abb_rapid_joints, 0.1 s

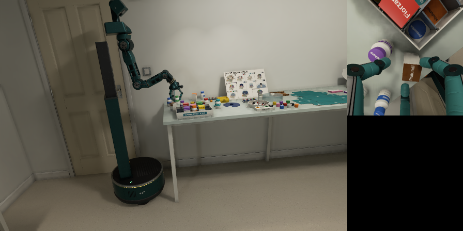R joints 28 4 109 17 -77 155, 431 -152 963, 1 0 -100, -100 3 -1, 62, tips 0 -40 153, 34 20 153, -34 20 152. Torso joints 824. Base. Camera -52 -1853 1396, 24 92 -31, 96 -28 -9
MoveAbsJ [28.2,4.4,108.9,17.2,-76.6,154.9], vmax, fine, tool0;
g_MoveTo 62.4;
Set_thumb [0.0,-39.6,152.6];
Set_index [34.2,19.7,152.8];
Set_middle [-34.2,19.7,152.4];
Set_torso [824.4];
Set_base [0.0,0.0,0.0];

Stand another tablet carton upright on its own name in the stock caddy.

MoveAbsJ [25.6,-1.0,114.4,13.0,-75.4,161.6], vmax, fine, tool0;
g_MoveTo 62.9;
Set_thumb [0.0,-39.4,152.5];
Set_index [34.2,19.4,152.7];
Set_middle [-34.3,19.4,152.3];
